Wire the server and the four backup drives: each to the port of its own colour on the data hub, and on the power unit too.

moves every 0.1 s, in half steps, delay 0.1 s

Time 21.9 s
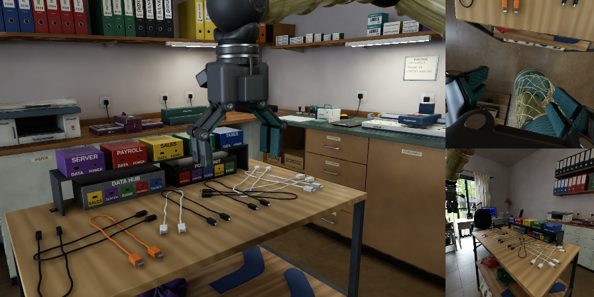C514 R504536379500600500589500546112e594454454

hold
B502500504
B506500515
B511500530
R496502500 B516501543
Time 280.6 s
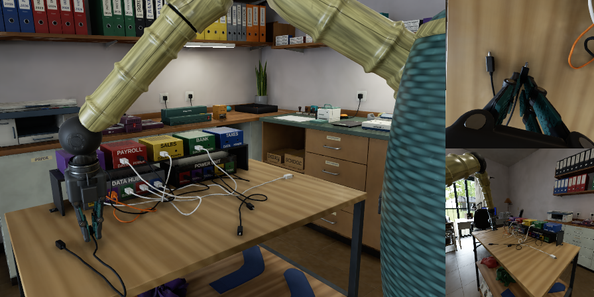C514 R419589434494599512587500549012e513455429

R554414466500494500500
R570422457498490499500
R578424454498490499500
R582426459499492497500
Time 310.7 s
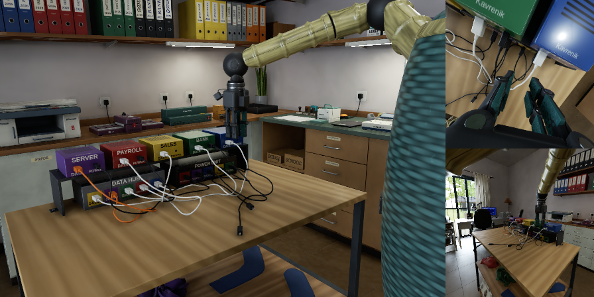C514 R511554542499600501567500575032e623461517

R496504388498424499500e506502501
R496504388498422499500e500502500
R494504387498424499500e495500502
R495506385498424499500e487502502
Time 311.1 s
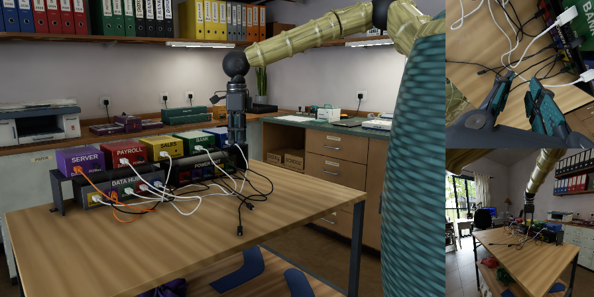C514 R510555517500600500515500599032e625461517

R494514387498424499500e481500501
R496524388498424499500e476502502
R496532392497426501500e466506504
R496540397497430501526e457508503
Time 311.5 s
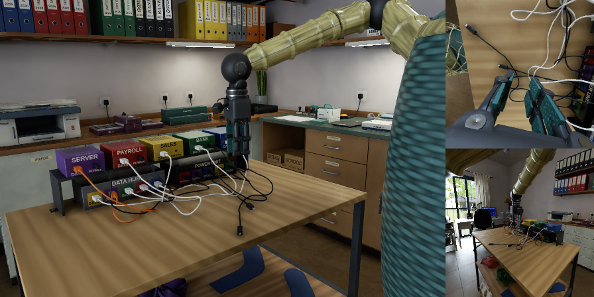C514 R509559493500600501459499591032e621460517

R496548401498434499500e448510503
R496552404498436499500e442512502
R495554406497436501500e437512502
R497554407497438501500e432512499
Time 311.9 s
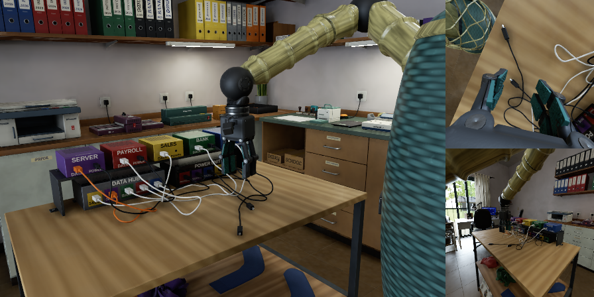C514 R508569471500600501420500559058e609462517

R497554411498440499500e427514496
R496550417497444501500e429514492
R498538435497456501500e444512494
R499524456499470502500e460510494
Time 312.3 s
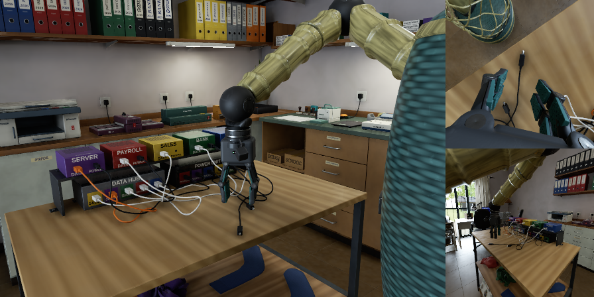C514 R508580453500600500402500520058e593464516

R499514477499486502500e480506498
Re495504502
hold
hold
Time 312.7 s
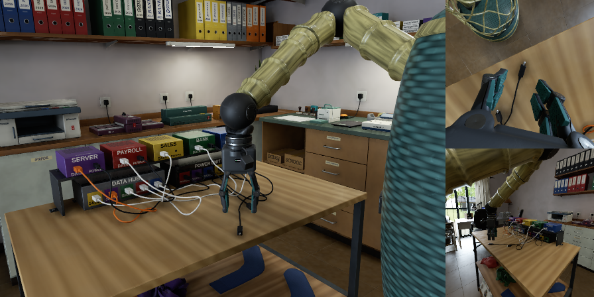C514 R508583449500600500401500510058e588465515

hold
hold
R500500500
hold
hold
R500500500
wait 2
R500522500498498499469
R500542500
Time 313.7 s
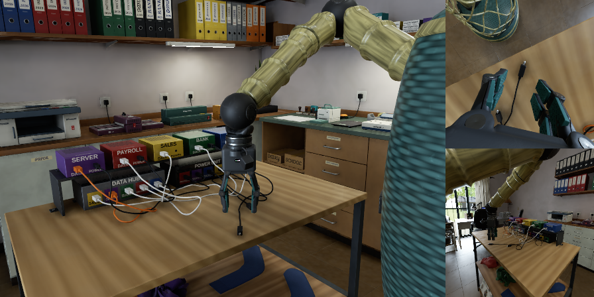C514 R508583449500600500401500510058e588465515

R499546502497498501500e484526507
R499540502e486528508
R500534500e485522506
R501530498e486518504
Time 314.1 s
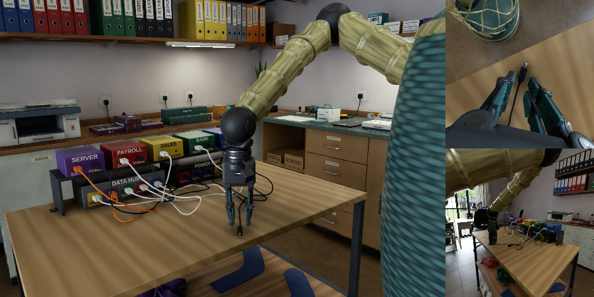C514 R508592449500600498400500509027e585470517

R499518497e490510501
hold
hold
R500500500500500500473
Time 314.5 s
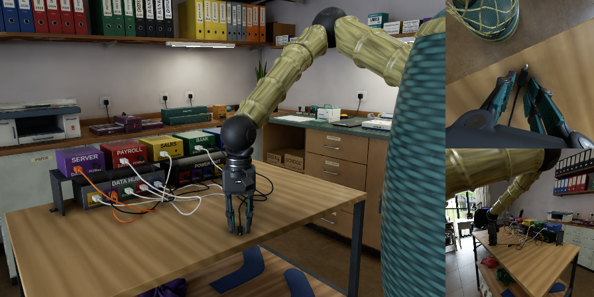C514 R507596449500600498400500509027e582472517

hold
hold
hold
hold
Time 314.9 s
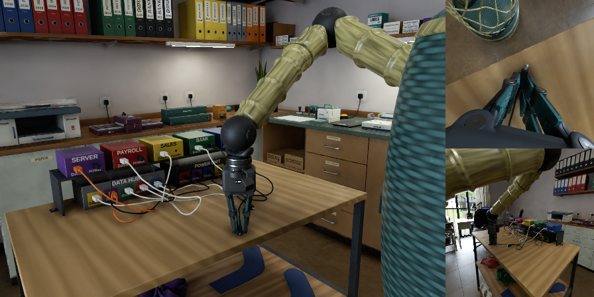C514 R507596449500600498400500509012e582472517

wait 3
R500478500
R502454501500502500500
R506430506500510500500e543468497
R508412514501518498500e558466498
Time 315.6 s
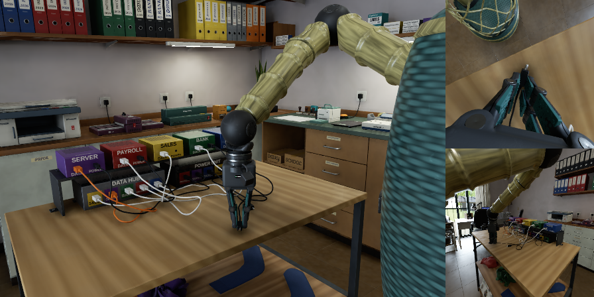C514 R508592449499600498400500509012e585470516

R514400524501532498500
R521398532501544498500
R527398542501552498500e594466495
R533404551501556498500
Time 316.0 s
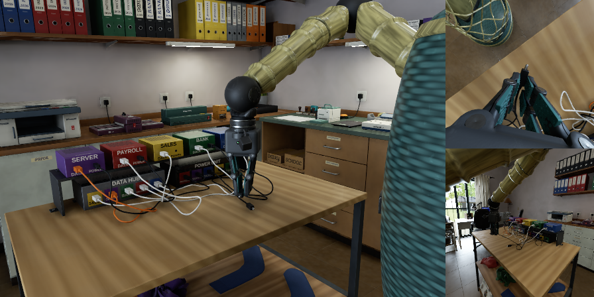C514 R511570454499600499405500532012e601461515

R541416562501560498500
R549428573501564498500e609496497
R554442580501566498500e611512502
R559454588501568498500e607520500
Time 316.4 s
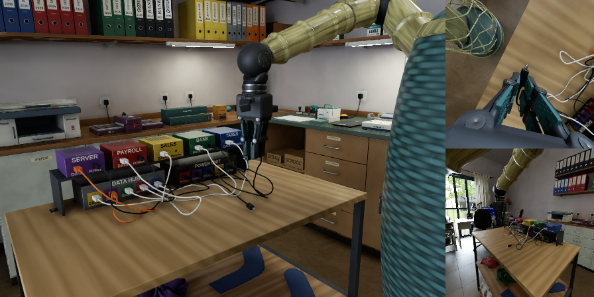C514 R520551468499600499429500570012e626458515

R559460590502568497500e604526499
R560460589502568497500
R558462590502568497500
R553466594502570497500e578542500
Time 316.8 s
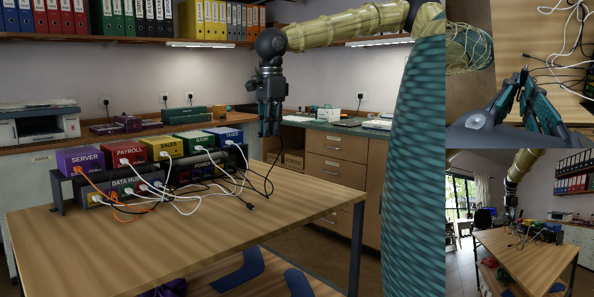C514 R533542487498600499473501596012e649464515

R539480602504572497500e556576518
R522498608504572497500e534600533
R503516609501568498500e508576527
R490526604501564498500e489530515
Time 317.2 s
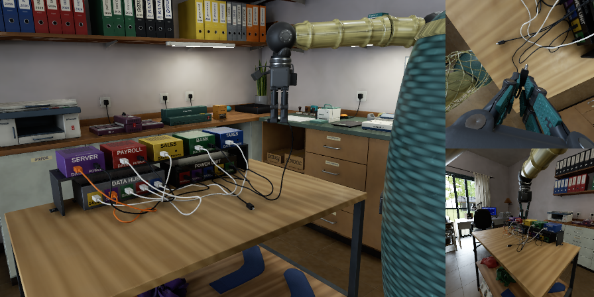C514 R542537506499600500519500598012e663480518

R481532599503562499500e480500507
R474536600503560499500e471490507
R468544599503552499500e458488509
R462552593503542499500e446486511
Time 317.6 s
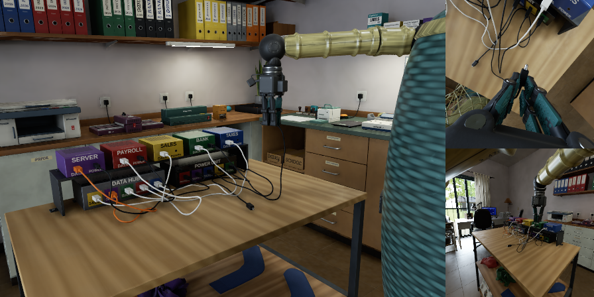C514 R539544532500600499567501574012e659483521

R454558582503526499500e433476509
R447558566502510501500
R449552554
R458544547
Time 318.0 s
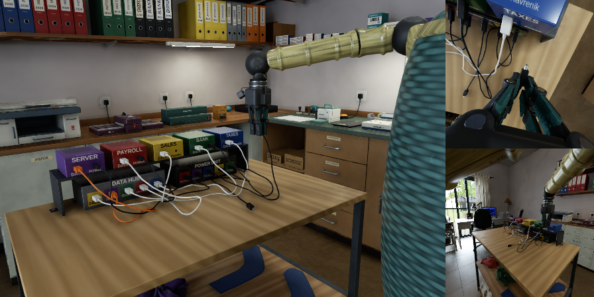C514 R530556550500600499581500559012e645479523

R467534539
R475528532
R485516519
R494506506
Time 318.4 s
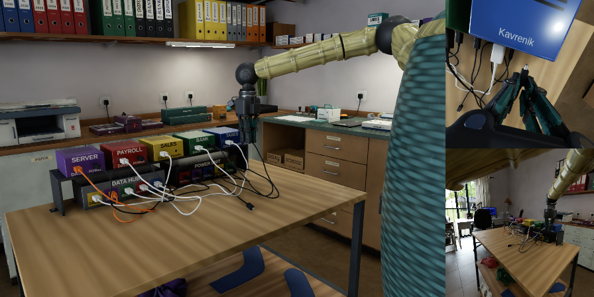C514 R522564559500600499581500559012e634478524

hold
hold
hold
hold
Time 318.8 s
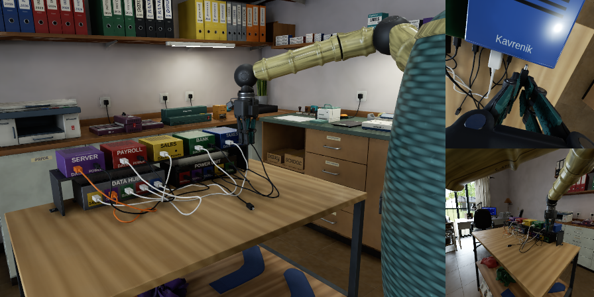C514 R521564560500600500581500559012e633478524

hold
hold
hold
R495496504e496504503
R492494507e489504503
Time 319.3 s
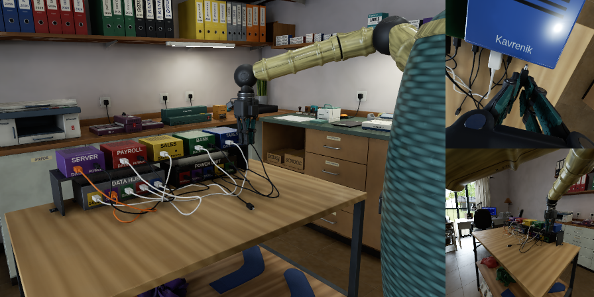C514 R521564560500600500581500559012e633478524

R492498507500502500500
R493498505
R494496506
R493496508
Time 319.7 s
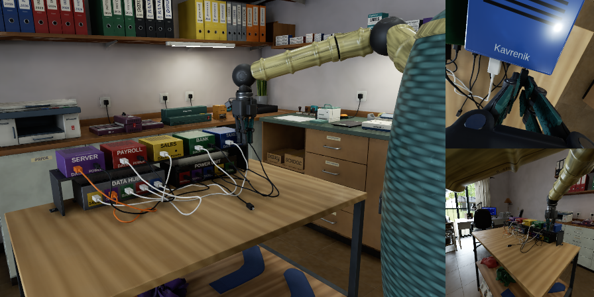C514 R520564562500600499581500558012e631479525

hold
R495500504
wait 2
R492500509
R489500512
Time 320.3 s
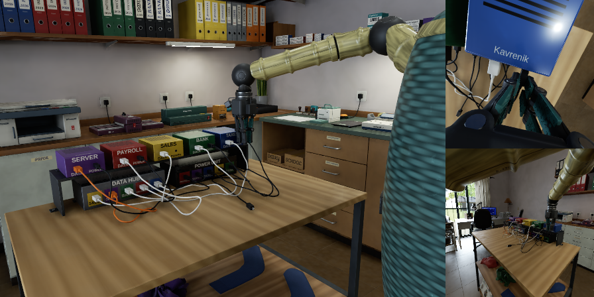C514 R520564562500600499581500558012e630479525

R487500516502500501500
R485500519
hold
hold
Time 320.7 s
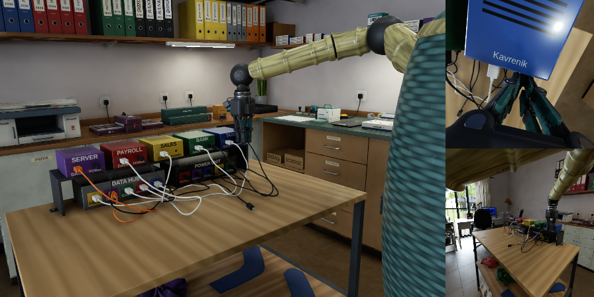C514 R519564563501600498581500558012e628478525

R493500508
R499500502503500502520
hold
R497500501
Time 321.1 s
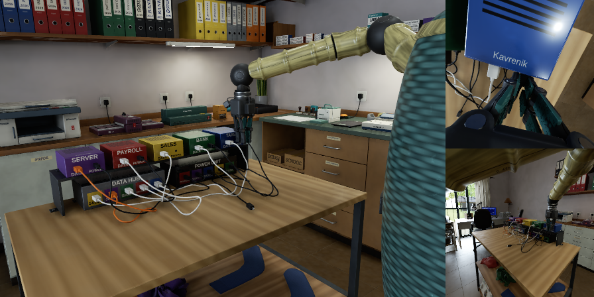C514 R519564563501600499581500558012e628478525

hold
R503494495
R510478487
R514460476500494500500e528494495
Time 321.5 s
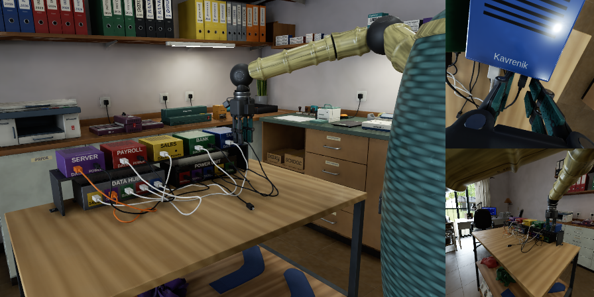C514 R518564564500600500581500558032e628478525

R512452454500474500500e535496494
R510458437500452500500e532496495
R503476433500438500500e524500498
R496494434500430500500e513504501
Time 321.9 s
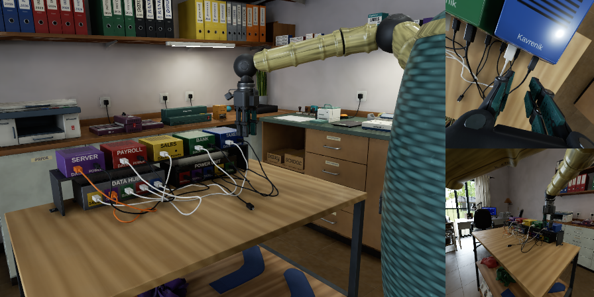C514 R521555554500600500569500573032e636477524

R493502434500426500500e506506501
R493502434499426502500e506508501
R493502434497426501500e505508503
R495504435497426501500e501508503
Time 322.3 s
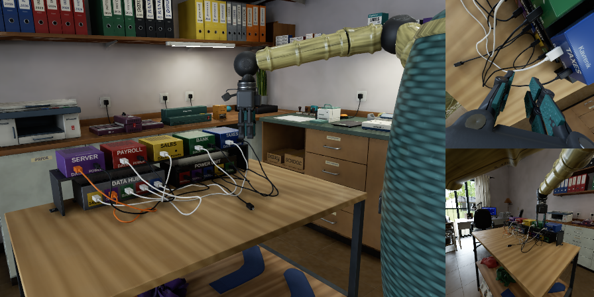C514 R520555540499600501520499598032e638478524

R494508437499426502500e501508503
R494512437499426502500e496508503
R493516434500426500500e493508505
R493522434498426499500e487512507
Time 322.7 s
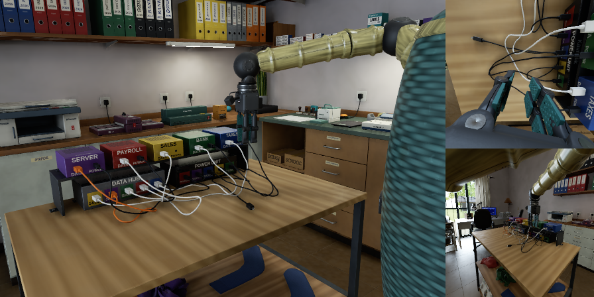C514 R519556528499600500470500595032e638479524

R495530435497426501500
R495536435497426501500
R494540437497426501500
R492546436497426501526e477512508
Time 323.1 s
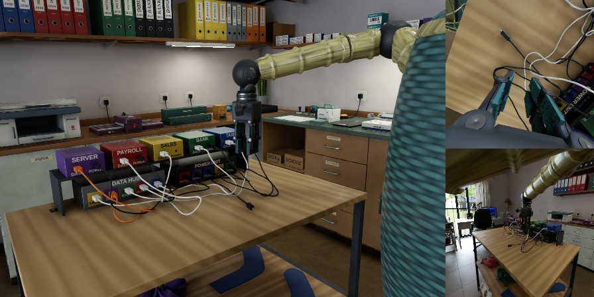C514 R517563512499600499419500558032e635481525

R493550434499428502500e475516509
R495552435497428501500e468516507
R495550440497430501500e465512506
R495546444497434501500e465512506
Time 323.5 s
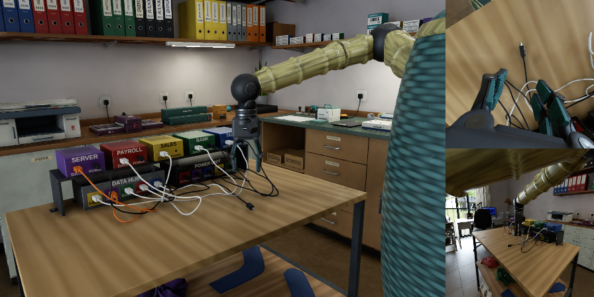C514 R516574497500600498400500505058e628484527

R498534455499448502500e473508503
R499524469500466500500e482506504
R499510486500484500500
hold
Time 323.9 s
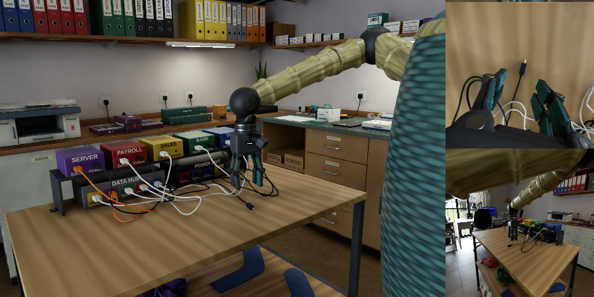C514 R515582488501600498406500466058e621486528

R500500500
R501500498
hold
hold
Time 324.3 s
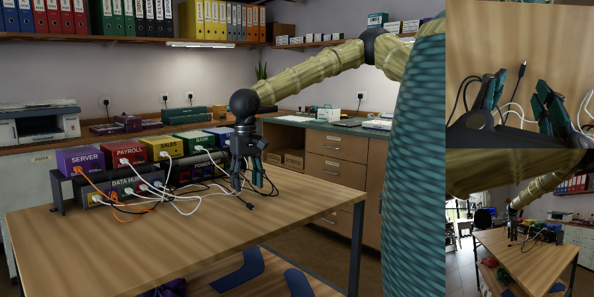C514 R515583487501600498407500464058e621486528

hold
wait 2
R498516499500500500469
R499532497
R501538498502500501500
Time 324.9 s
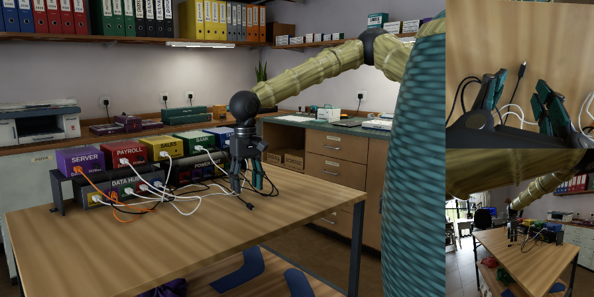C514 R515585487501600498407500464053e620486528

R501534498
R501530498
R501526498e494514503
R498524499e495514504
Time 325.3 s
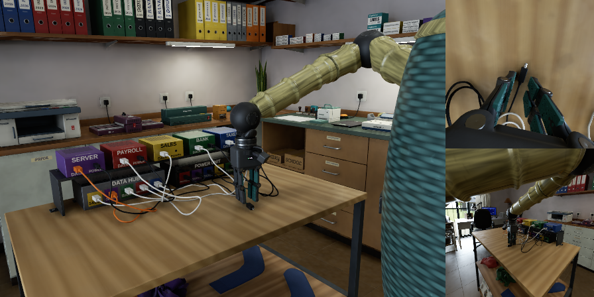C514 R515593487501600498407500464027e618488529

R500520500e492512502
R501512498
hold
hold
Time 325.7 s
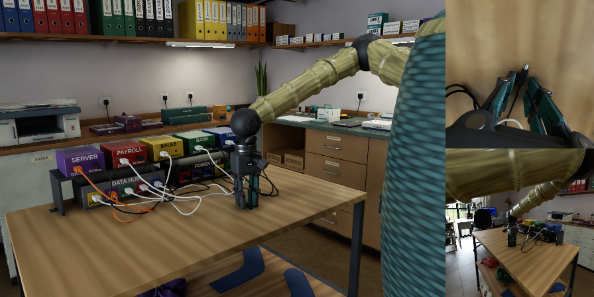C514 R515596487501600498407500464027e617490529

R500500500500500500473
hold
hold
hold
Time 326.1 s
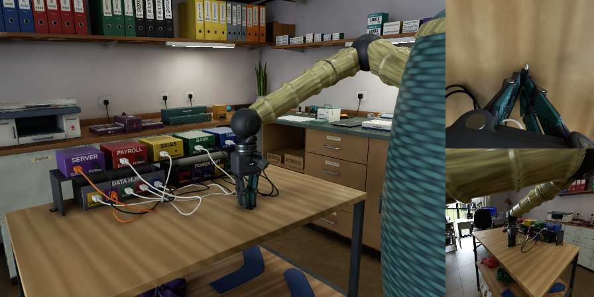C514 R515596487501600498407500464012e617490529

hold
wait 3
R499476497
R503454490
R514446462500508500500
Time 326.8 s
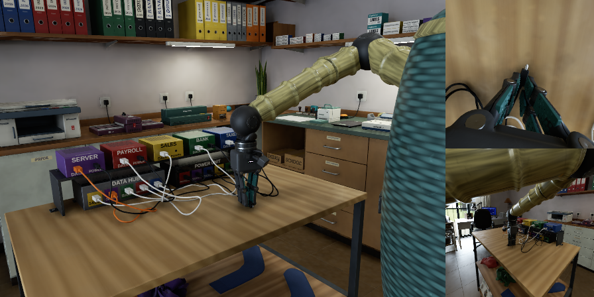C514 R515593487500600498407500464012e618490529

R526454430500516500500e507476492
R535474405501520498500e492480493
R540490392501524498500e476482494
R534488398500538500500
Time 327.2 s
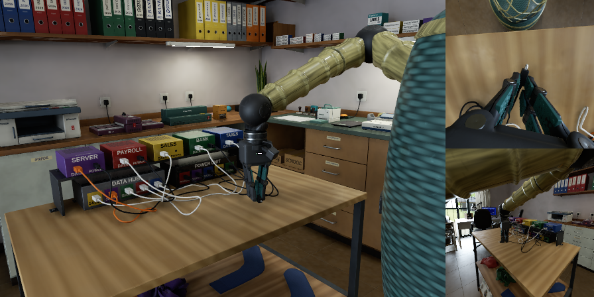C514 R521585470500600499403500476012e619484527

R520476415498552499500
R497462452498564499500
R474450490498574499500e488466484
R461444517498578499500e498470487
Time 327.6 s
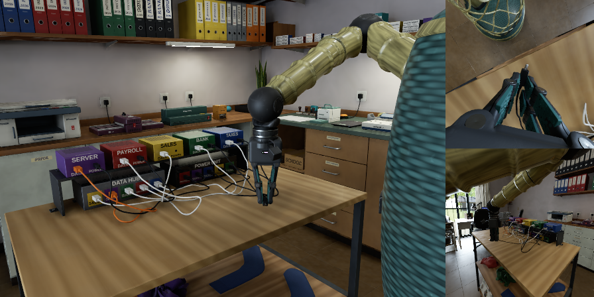C514 R524579456500600499402500519012e612476524

R457442528500576500500e499468486
R454440534501576498500e497466485
R453442535501578498500e494466483
R451446539502578501500e491462479
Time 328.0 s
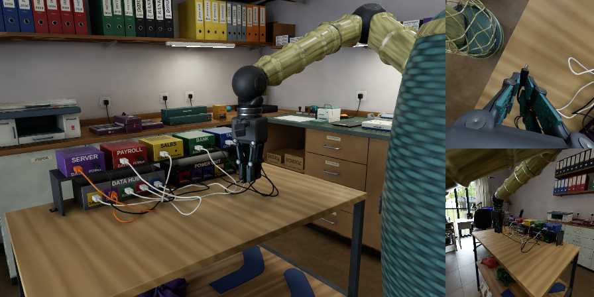C514 R514565462500600499429501571012e612470521

R451452543502576501500e488464480
R448458549501576498500e485468482
R446464555501576498500e478472483
R442474564503576499500e475476484
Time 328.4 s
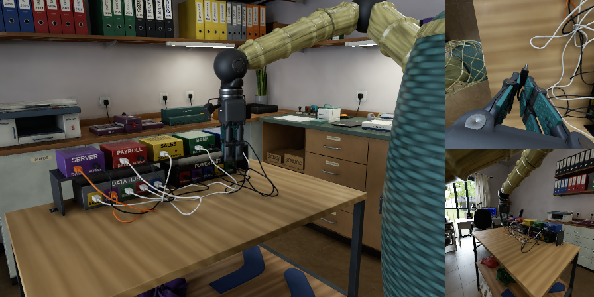C514 R503555473500600499481501598012e610462517

R440482570502576501500e470480483
R438486573502576501500e467482486
R438490578502576501500e460484485
R435498583503574499500e453490485
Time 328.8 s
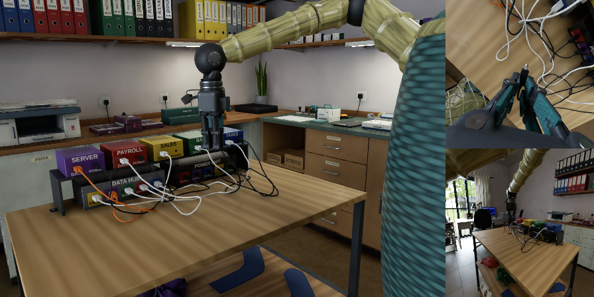C514 R490551489500600499539501592012e603458514

R434510585503570499500e445500488
R435528583502554501500e441512495
R441544577502536501500e443526500
R450546566502520501500e448532503
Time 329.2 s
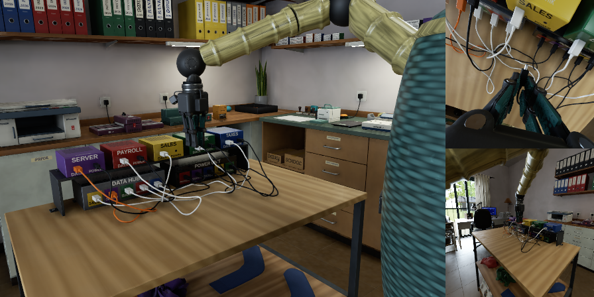C514 R475555507500600499576500565012e591458511

R460544555502510501500e459532504
R469534542e468528505
R478526531502500501500
R486514517
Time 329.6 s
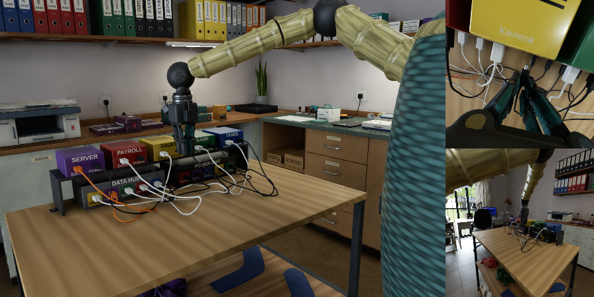C514 R467563519500600500581500558012e581465512

R495506504
hold
hold
hold
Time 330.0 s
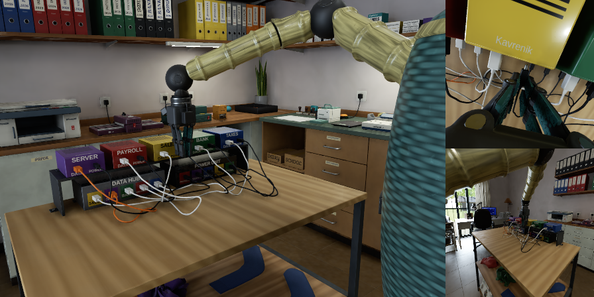C514 R466564520500600500581500558012e579466512

hold
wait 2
R496498503502500501500
R494496506
R493496508502500501500
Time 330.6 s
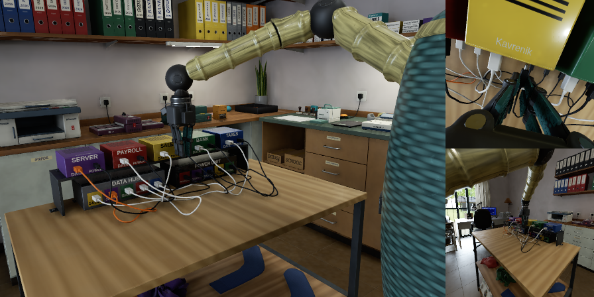C514 R466564521500600501581500559012e579466512

R494500506
R494500506
R493500508
hold
